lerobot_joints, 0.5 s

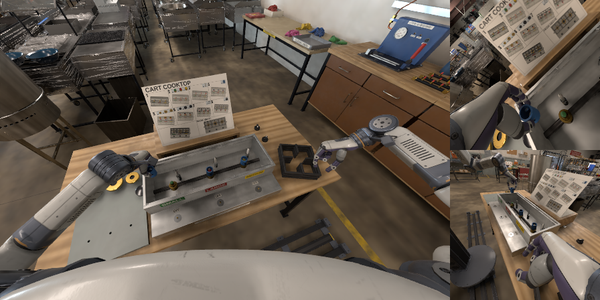R joints 37 66 -42 77 118 -88 -52, 441 -389 1012, -44 23 -87, 46 89 0, 17, tips 15 24 124, 15 70 125, 6 43 74, -10 40 66, -21 39 59. L joints -1 53 -12 128 26 -77 47, 450 315 978, 0 0 -100, -99 -16 0, 29, tips 15 -22 124, 24 -66 126, 6 -67 125, -10 -43 56, -22 -41 51. Torso joints 820. Base. Head 0 52. Camera 125 0 1525, 62 0 -79, 0 -100 0
{"right_j1.pos": 37.4, "right_j2.pos": 66.3, "right_j3.pos": -41.6, "right_j4.pos": 77.0, "right_j5.pos": 118.2, "right_j6.pos": -88.1, "right_j7.pos": -52.5, "right_grip.pos": 18, "right_thumb_x.pos": 14.9, "right_thumb_y.pos": 24.2, "right_thumb_z.pos": 124.2, "right_index_x.pos": 15.0, "right_index_y.pos": 69.5, "right_index_z.pos": 125.2, "right_middle_x.pos": 6.2, "right_middle_y.pos": 43.5, "right_middle_z.pos": 73.9, "right_ring_x.pos": -10.0, "right_ring_y.pos": 40.4, "right_ring_z.pos": 65.8, "right_little_x.pos": -21.0, "right_little_y.pos": 39.3, "right_little_z.pos": 59.3, "left_j1.pos": -1.1, "left_j2.pos": 53.1, "left_j3.pos": -12.5, "left_j4.pos": 128.3, "left_j5.pos": 26.1, "left_j6.pos": -77.0, "left_j7.pos": 47.2, "left_grip.pos": 30, "left_thumb_x.pos": 14.7, "left_thumb_y.pos": -22.4, "left_thumb_z.pos": 124.4, "left_index_x.pos": 23.9, "left_index_y.pos": -65.7, "left_index_z.pos": 125.6, "left_middle_x.pos": 5.7, "left_middle_y.pos": -66.5, "left_middle_z.pos": 125.2, "left_ring_x.pos": -9.9, "left_ring_y.pos": -42.6, "left_ring_z.pos": 56.1, "left_little_x.pos": -21.7, "left_little_y.pos": -41.4, "left_little_z.pos": 51.0, "t1.pos": 820.5, "forward.pos": 0.0, "left.pos": 0.0, "turn_left.pos": 0.0, "pan.pos": -0.1, "tilt.pos": 52.0}

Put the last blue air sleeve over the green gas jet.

{"right_j1.pos": 37.4, "right_j2.pos": 66.3, "right_j3.pos": -41.6, "right_j4.pos": 77.1, "right_j5.pos": 118.3, "right_j6.pos": -88.0, "right_j7.pos": -52.4, "right_grip.pos": 18, "right_thumb_x.pos": 14.7, "right_thumb_y.pos": 24.3, "right_thumb_z.pos": 124.2, "right_index_x.pos": 14.9, "right_index_y.pos": 68.5, "right_index_z.pos": 125.4, "right_middle_x.pos": 6.1, "right_middle_y.pos": 43.6, "right_middle_z.pos": 74.2, "right_ring_x.pos": -10.1, "right_ring_y.pos": 40.5, "right_ring_z.pos": 65.8, "right_little_x.pos": -20.7, "right_little_y.pos": 39.3, "right_little_z.pos": 59.4, "left_j1.pos": -1.4, "left_j2.pos": 46.5, "left_j3.pos": -22.7, "left_j4.pos": 124.2, "left_j5.pos": 18.1, "left_j6.pos": -69.2, "left_j7.pos": 42.1, "left_grip.pos": 14, "left_thumb_x.pos": 15.4, "left_thumb_y.pos": -34.9, "left_thumb_z.pos": 121.8, "left_index_x.pos": 22.7, "left_index_y.pos": -58.8, "left_index_z.pos": 124.1, "left_middle_x.pos": 5.7, "left_middle_y.pos": -62.2, "left_middle_z.pos": 123.9, "left_ring_x.pos": -10.4, "left_ring_y.pos": -42.1, "left_ring_z.pos": 56.5, "left_little_x.pos": -21.0, "left_little_y.pos": -40.6, "left_little_z.pos": 51.7, "t1.pos": 820.5, "forward.pos": 0.0, "left.pos": 0.1, "turn_left.pos": 0.0, "pan.pos": -0.1, "tilt.pos": 52.0}
